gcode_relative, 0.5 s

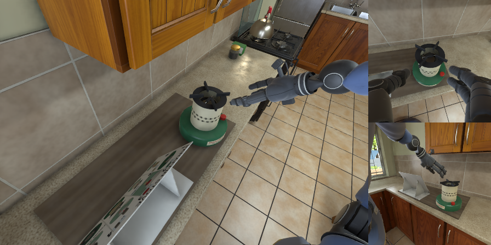R 583 -230 344, 71 0 -71, -1 -100 -1, 89, tips 0 -57 177, 15 55 178, -15 55 178. Camera 371 279 739, 46 -47 -75, -64 -76 8

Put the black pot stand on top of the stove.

M2
